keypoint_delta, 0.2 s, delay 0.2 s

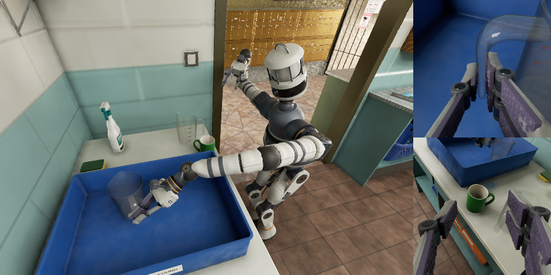R 127 368 993, -43 44 -79, -90 -21 37, 60. L -233 601 368, -75 47 -47, -55 -5 83, 8. Camera 675, 0 59 81, 100 0 0

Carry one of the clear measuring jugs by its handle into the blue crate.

R500500500 L500501500488499517511501483
